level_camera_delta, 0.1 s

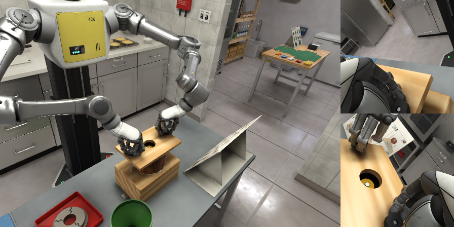R -96 611 621, -1 100 0, 100 1 -6, 24, tips 15 32 134, 26 72 135, 7 71 135, -11 46 60. L 44 612 768, 0 100 -1, 98 0 18, 23, tips 15 -31 134, 26 -70 135, 7 -71 135, -11 -47 60. Base. Camera 865, 6 56 83, 100 -10 0

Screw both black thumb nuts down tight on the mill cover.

R501500502499560499485t501519494i498489497m500490497r500500500 L499500499501560499485t501481494i499508498m500512496r500500500 B500500500
